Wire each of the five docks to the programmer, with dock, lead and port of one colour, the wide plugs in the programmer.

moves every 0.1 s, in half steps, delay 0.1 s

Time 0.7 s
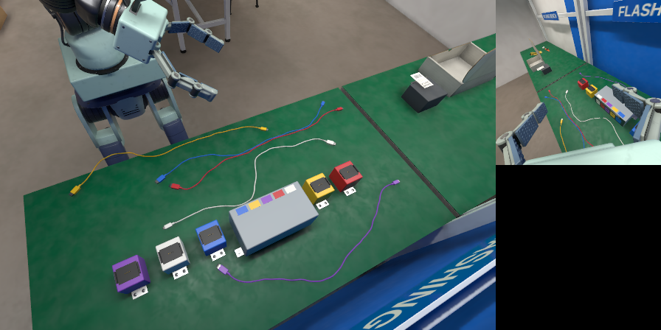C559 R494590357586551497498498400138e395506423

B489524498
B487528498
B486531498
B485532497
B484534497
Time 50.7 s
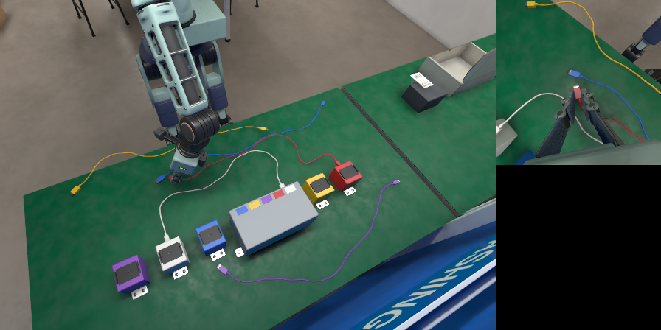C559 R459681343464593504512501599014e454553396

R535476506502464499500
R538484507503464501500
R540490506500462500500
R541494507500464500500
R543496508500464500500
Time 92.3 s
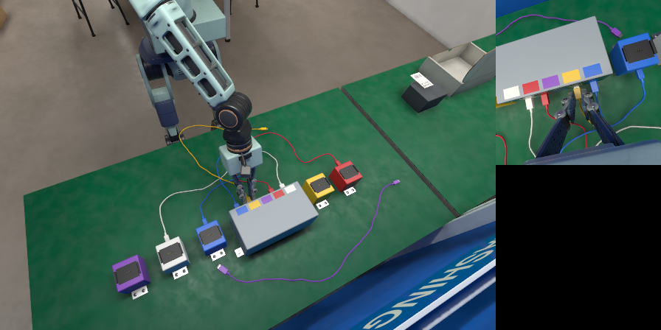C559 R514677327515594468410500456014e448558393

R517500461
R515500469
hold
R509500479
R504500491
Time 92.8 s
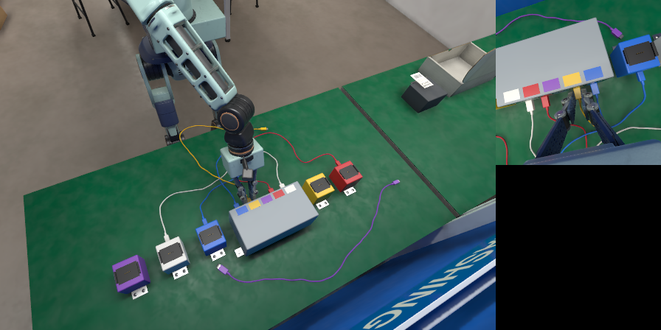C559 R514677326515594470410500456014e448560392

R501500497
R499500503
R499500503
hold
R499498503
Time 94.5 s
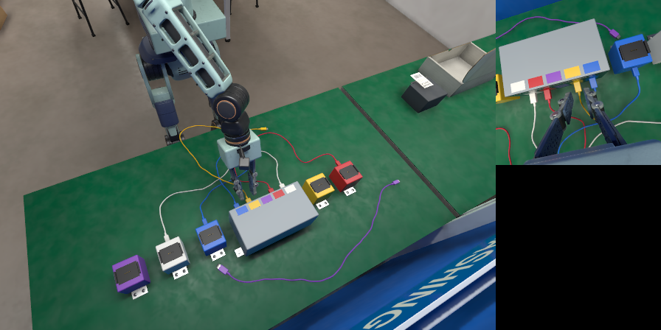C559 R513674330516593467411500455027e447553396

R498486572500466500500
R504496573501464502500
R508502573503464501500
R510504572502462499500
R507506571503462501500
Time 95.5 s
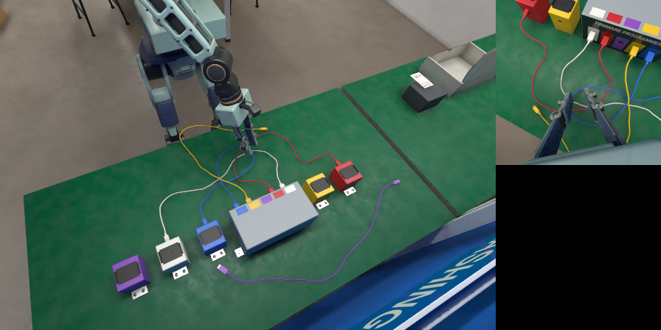C559 R515672371533593485460499408027e434543403

R510506572502464499500
R510506572500464500500
R507508571501464502500
R509506570501464502500
R508504561502472499500e492514493
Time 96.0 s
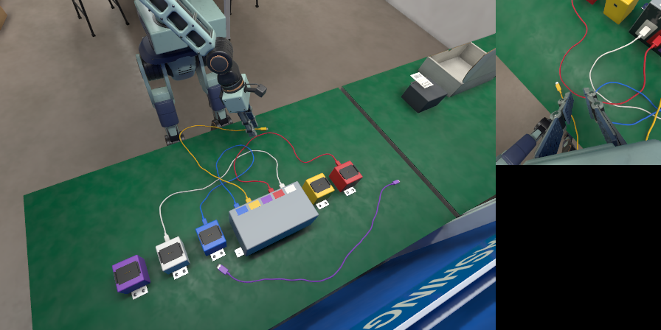C559 R517674390535594497493499400027e431545402

R507504551502478499500e496512493
R504504537e505504497
R504504523501496502500
R503502514
R500502509
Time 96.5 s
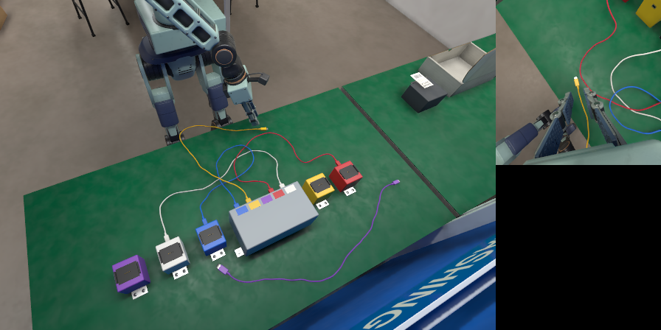C559 R518674401535594502507499400027e431546402

R500500504
R501500502
R501500502
hold
hold
hold
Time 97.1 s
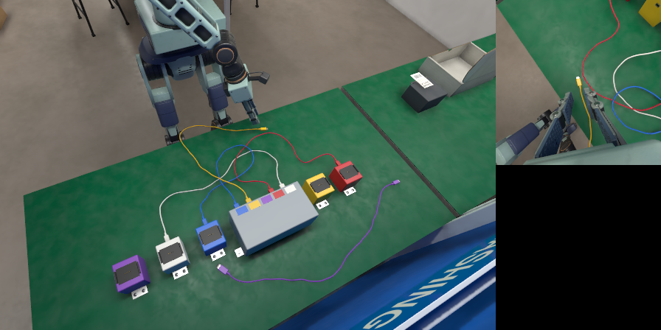C559 R519675402535594502507500400027e432545402

R517516498499500498489
R529534495
R532546496502500499500
R521548497
R511540499
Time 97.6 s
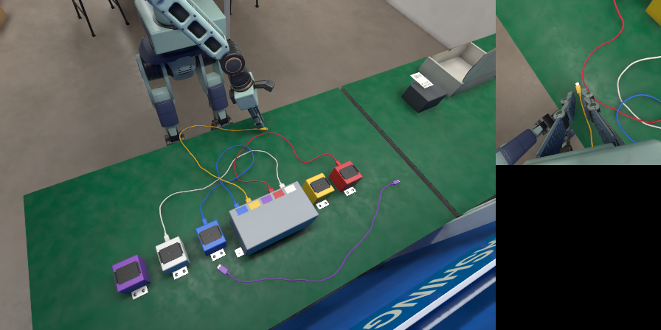C559 R524682401536593503507500400016e439549398

R504526500
R504514500
R504506500
R504504500
hold
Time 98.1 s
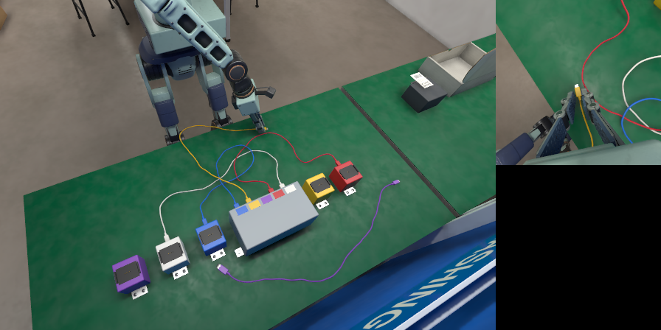C559 R525687401535593503507500400016e444554395

hold
R504504500499500498492
R504504500499500498492
R504502498500500500486
hold
hold
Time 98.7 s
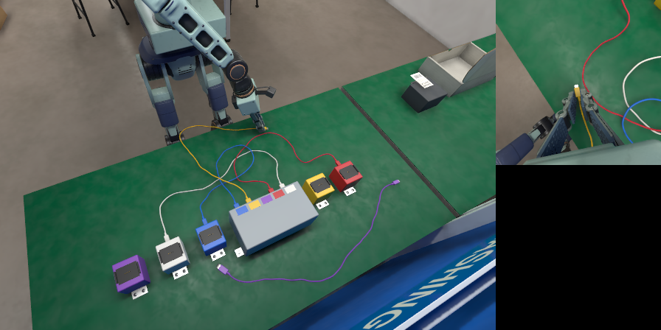C559 R525687402536593503507500400011e444554396

hold
R501502497
hold
hold
R503480496500504500500
R505458493500510500500
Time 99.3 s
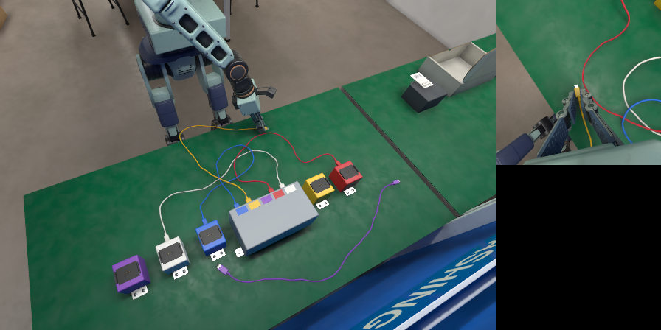C559 R526688402536593503507500400011e444554396

R509448488500520500500
R515452482500530500500
R525462470500534500500
R531474465500536500500
R534486458500536500500e529498503
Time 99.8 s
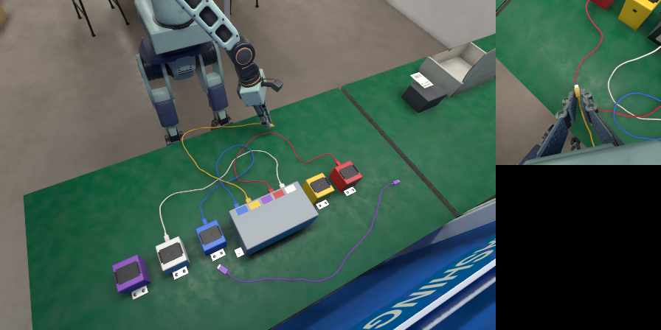C559 R530675396535593494482500402011e446544402

R537492455499536498500
R537498455499536498500
R535500456499536498500
R535500456500536500500
R535502456500536500500
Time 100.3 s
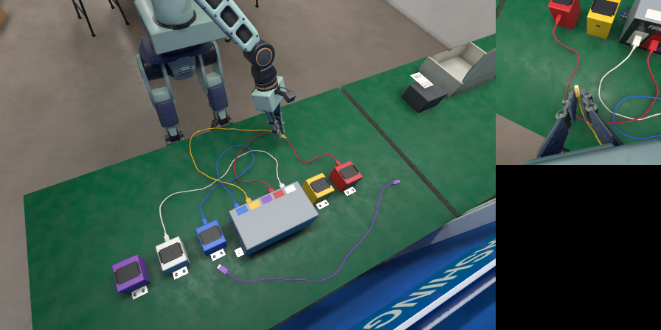C559 R539674386532593483453501412011e455545402

R538502457497536499500
R538502457497536499500
R535502456500536500500
R534504454500536500500
R534506454499536498500e540532494
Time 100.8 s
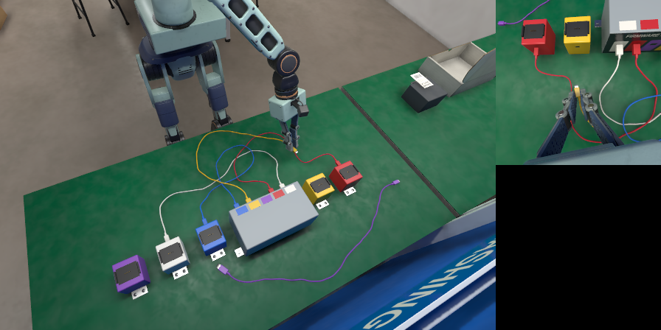C559 R551675372523593473423501436011e467550401

R534508454497534499500e540534494
R528512455497524499500
R523512455499512498500
R516508466499504498500
R511500478
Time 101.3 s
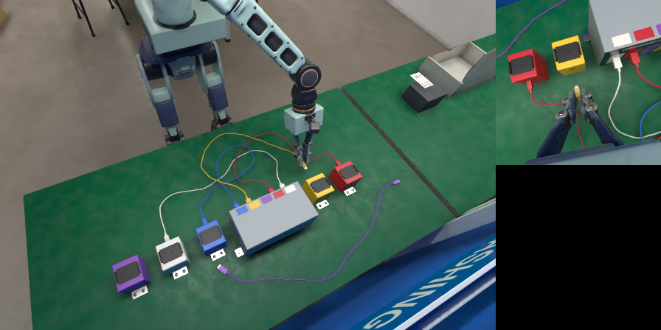C559 R558677360517593468411501455011e476559398

R507498487
R504498491500500500500
R503500496
R504500498
R502500499
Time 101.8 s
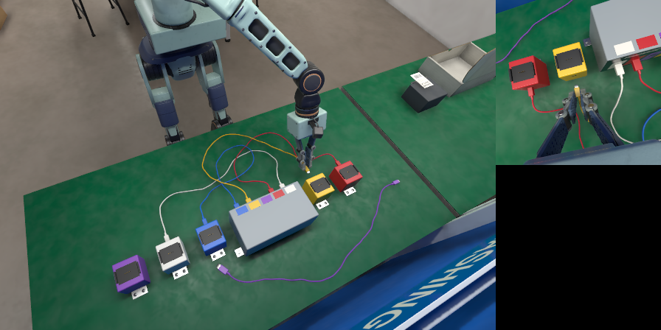C559 R560677357517593468411501455011e477562398

hold
hold
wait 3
R503500489497502499500
R507502480495502498500
R507502480
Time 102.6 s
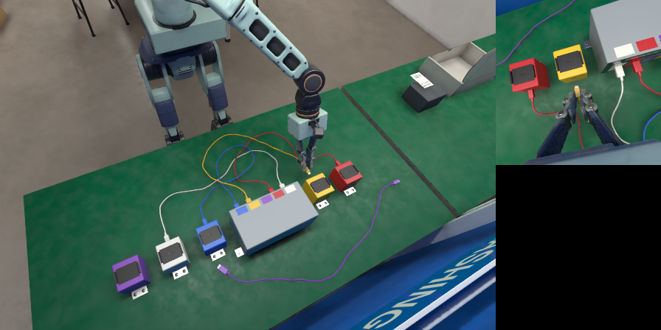C559 R561677356517593466410500456011e477562398

R507500485497500499500
R505498488
R504500491
R506500490
R508498486
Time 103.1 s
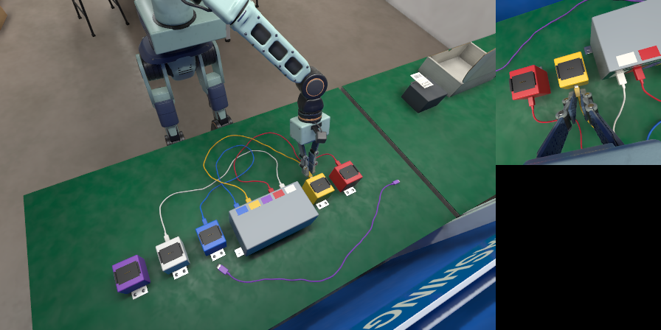C559 R562678352517592465410500456011e478564397

R512498480
R514500472
R518500465
R521500459
hold
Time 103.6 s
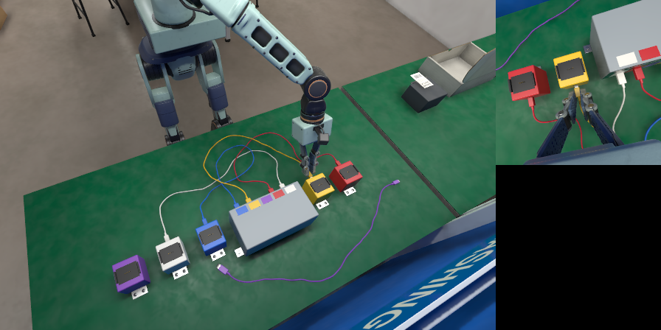C559 R562677352515593468410499456011e479567397

hold
R513502470
R508500482
R505500488493498495500
R502500492
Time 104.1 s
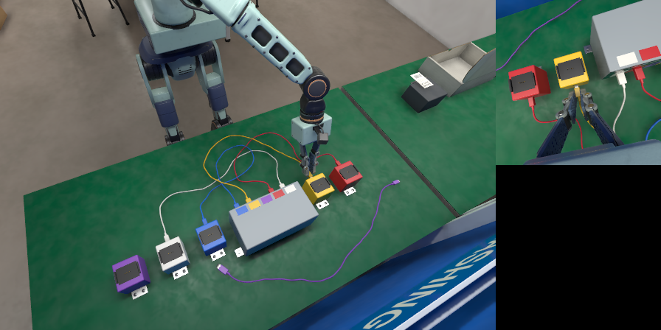C559 R562678352516593466410500456011e479566397

R503500494
hold
hold
R494498510
R486498528
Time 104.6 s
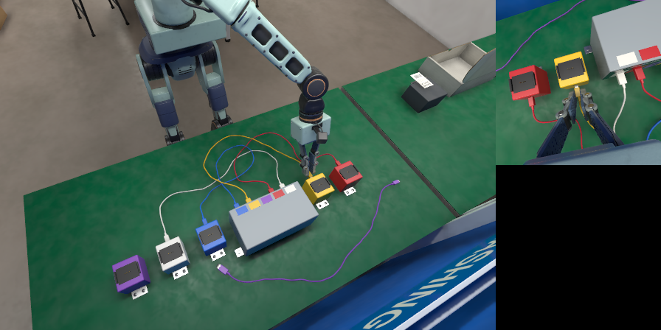C559 R562678352517592465410500456011e479565397

R481500540
R483500532
R493500513
R501500497
R504500491
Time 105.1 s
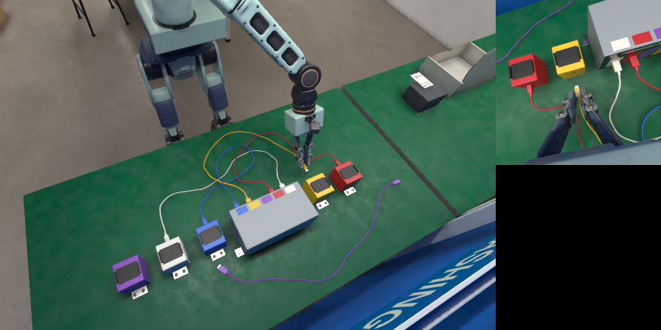C559 R559677359517592464410500456011e478559399

R505500493
R503500496
hold
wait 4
R507502487500498500500
R513502477
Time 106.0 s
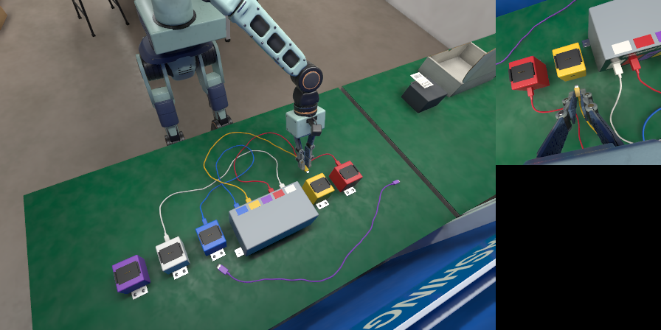C559 R559677358517592465410500456011e478560399

R513502477500498500500
R509500484
R505498488
R504500491
R505498488
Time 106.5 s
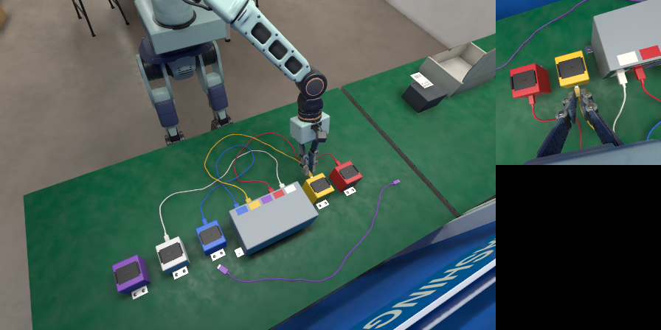C559 R562678353518592465411500454011e479564398

R507498485
R509498479
R512498473
R516498466
R517500464
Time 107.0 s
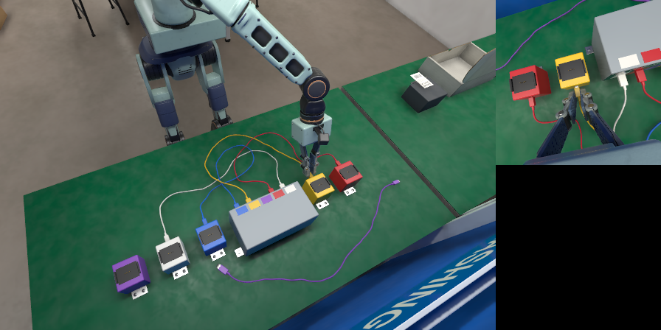C559 R563678352516593467411500455011e479566397

R514500467
R513500470
R509500479
R503500489
R501500497
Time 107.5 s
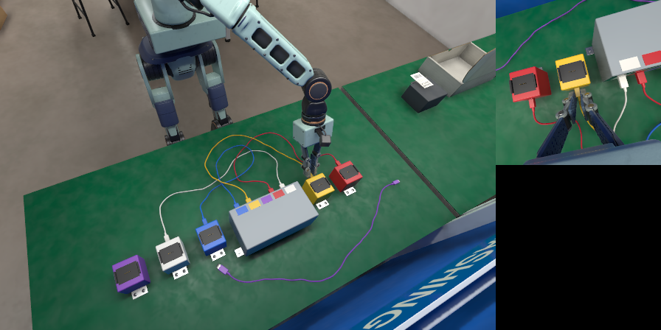C559 R563678351516593467411499454011e480567397

R496500502
R497498504
hold
hold
R497498504500500500516
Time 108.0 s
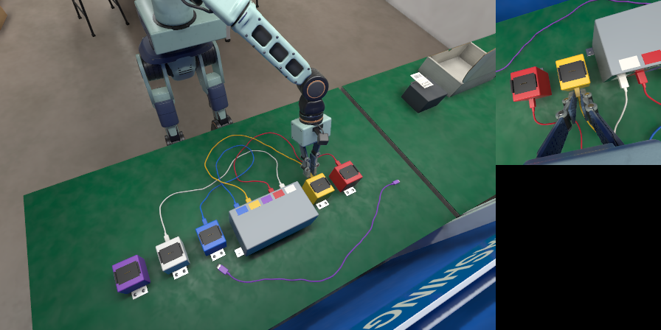C559 R563678351518592465411500454011e479565397

hold
hold
hold
hold
R500500500
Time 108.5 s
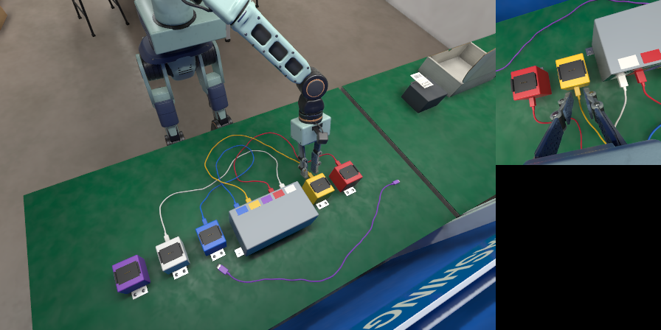C559 R563678352518592465411500454027e479564397

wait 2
R495484512
R488464525
R482440535
R479426541e466438521
R479420541
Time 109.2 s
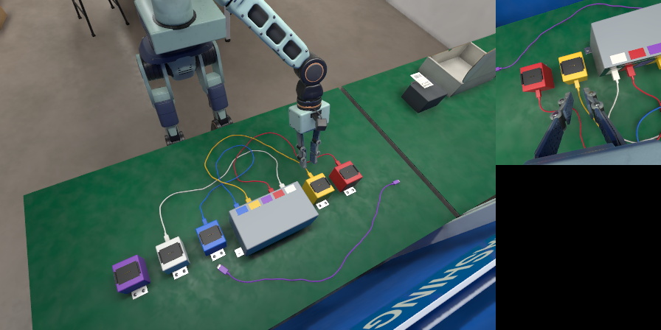C559 R560668357518592465411500454027e476556400

R482424535
R488438527
R492458518
R496480509
hold
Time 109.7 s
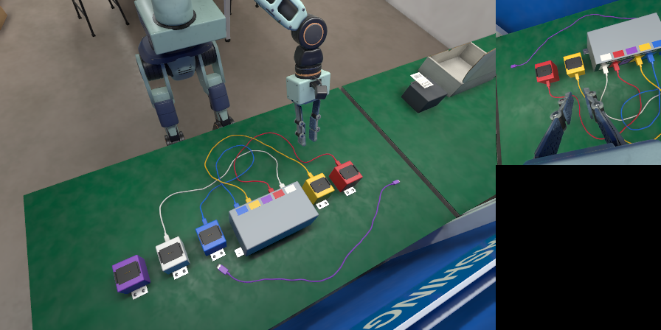C559 R556652365519592465411500454027e468543406

hold
hold
R500498500 B501500500
B507502500
B518506500
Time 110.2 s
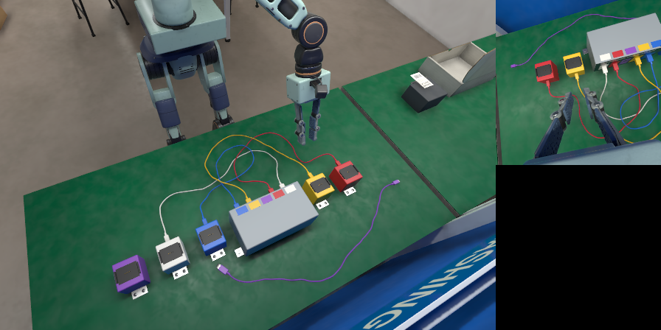C559 R556651365518592465411500454027e468542406

B531510500
B542513500
B551516500
B556518500
B557518500
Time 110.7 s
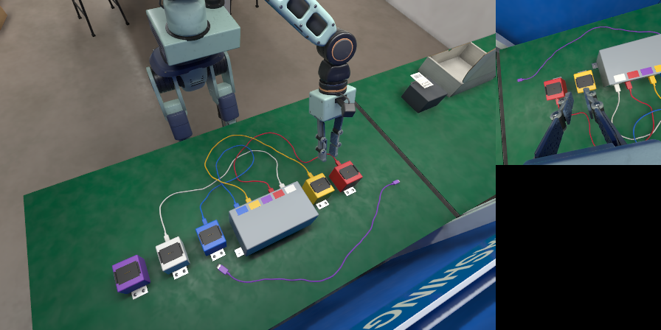C559 R569651351518592465411500454027e481542393

B556518500
B552516501
B545514501
B535511500
B523507500
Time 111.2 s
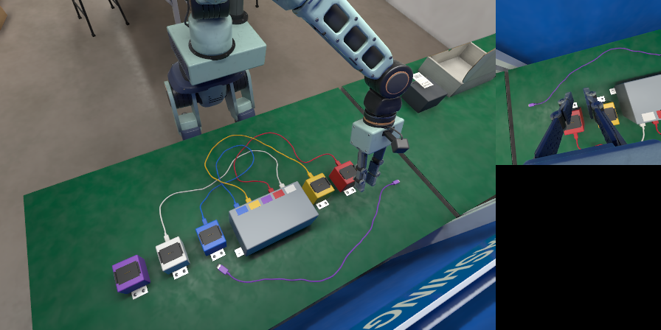C559 R593652327518592465411500454027e503542370

B511503500
hold
hold
hold
hold
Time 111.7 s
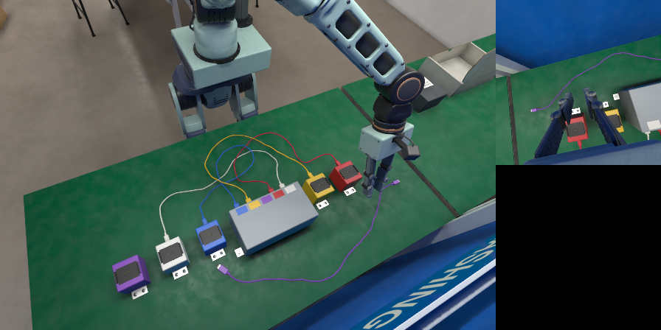C559 R595651325518592465411500454027e507542366

hold
R500500500
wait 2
R517510511500498500500
R534520520500494500500
R538524523500482500500
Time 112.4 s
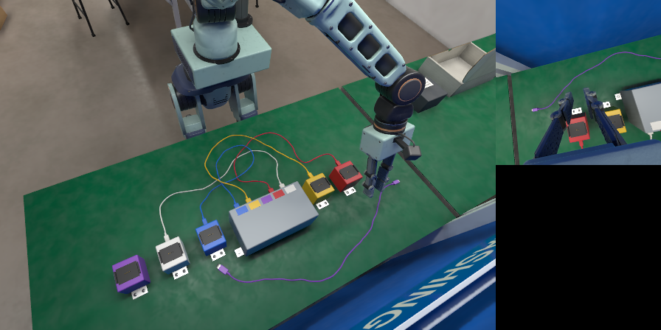C559 R598653326519592465412500453027e509543365

R531518519500470500500
R525516516501464502500
R526514513503464501500
R524516514502464499500
R521514514500464500500
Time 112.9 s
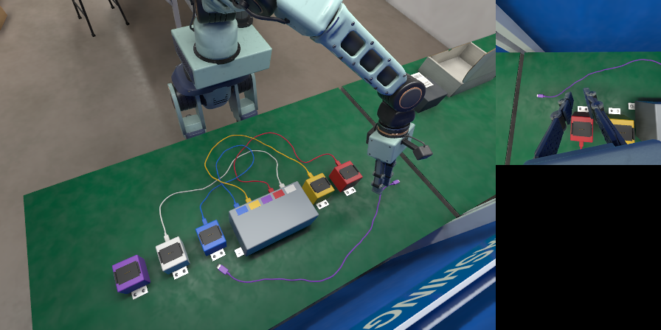C559 R606658331527592473429500430027e511549362

R524514514500464500500
R524516514503464501500
R523516513501464502500
R523514513500464500500
R527514515500462500500
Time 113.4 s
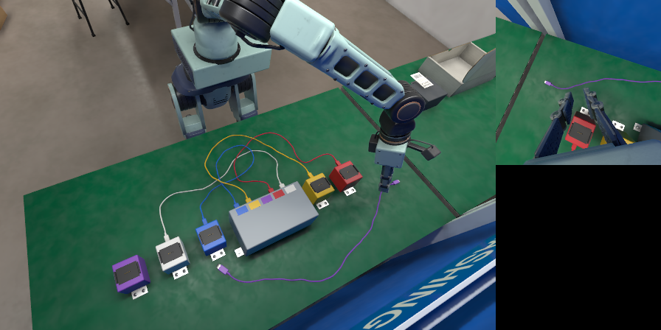C559 R612662335533593484457500410027e509557357

R526514513500464500500
R524516514501464502500
R524516514501464502500
R526516513500464500500
R526514513500464500500
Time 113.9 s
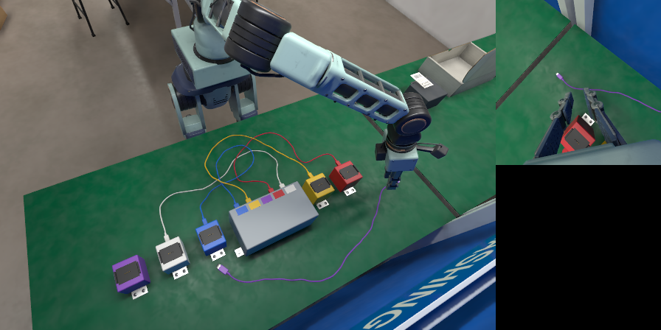C559 R619666339535593497491500400027e511569352

R525514512500464500500
R525514512500464500500
R526514513498464501500
R527514515498464501500
R526516513498466501500
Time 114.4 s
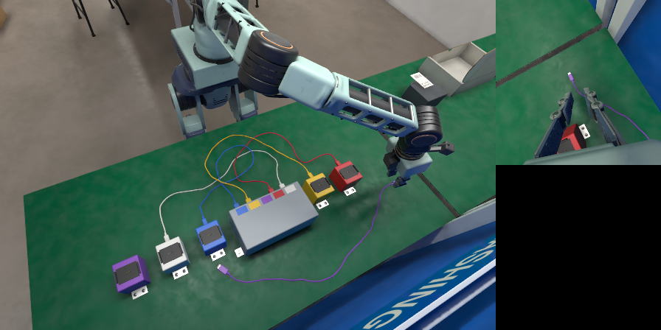C559 R626670343534594509525500403027e516580351

R527516512500470500500
R526514513500482500500
R517510511500492500500
R510506506
R506504503
